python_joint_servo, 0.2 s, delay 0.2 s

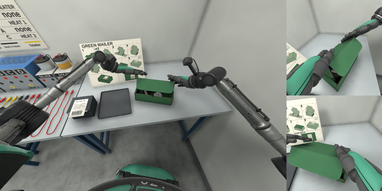R joints 41 40 -36 111 53 -70 63, 512 -67 133, -13 60 -79, 98 -5 -20, 30, tips 55 104 74, 27 144 97, 5 155 101, -18 145 98, -40 123 85. L joints 53 44 -42 90 91 -69 -1, 528 124 138, -31 -39 -87, -79 62 0, 30, tips 56 -104 74, 27 -143 97, 4 -155 101, -17 -144 98, -40 -123 85. Torso joints 257. Base. Head 8 42. Camera 130 12 508, 66 10 -75, 14 -99 -2
right.servo_j([0.709, 0.690, -0.629, 1.941, 0.934, -1.222, 1.104])
right.gripper.move(0.030)
right.move_thumb(0.055, 0.104, 0.074)
right.move_index(0.027, 0.144, 0.097)
right.move_middle(0.005, 0.155, 0.101)
right.move_ring(-0.018, 0.145, 0.098)
right.move_little(-0.040, 0.123, 0.085)
left.servo_j([0.930, 0.775, -0.730, 1.576, 1.589, -1.198, -0.013])
left.gripper.move(0.030)
left.move_thumb(0.056, -0.104, 0.074)
left.move_index(0.027, -0.143, 0.097)
left.move_middle(0.004, -0.155, 0.101)
left.move_ring(-0.017, -0.144, 0.098)
left.move_little(-0.040, -0.123, 0.085)
torso.move(0.257)
base.move(0.000, 0.000, 0.000)
head.move(0.140, 0.734)

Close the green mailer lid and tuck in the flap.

right.servo_j([0.714, 0.694, -0.623, 1.945, 0.944, -1.230, 1.105])
right.gripper.move(0.029)
right.move_thumb(0.056, 0.104, 0.074)
right.move_index(0.027, 0.143, 0.097)
right.move_middle(0.004, 0.152, 0.103)
right.move_ring(-0.018, 0.145, 0.097)
right.move_little(-0.040, 0.122, 0.086)
left.servo_j([1.031, 0.652, -0.759, 1.344, 1.670, -1.400, -0.475])
left.gripper.move(0.031)
left.move_index(0.027, -0.143, 0.096)
left.move_middle(0.004, -0.156, 0.100)
left.move_little(-0.040, -0.123, 0.086)
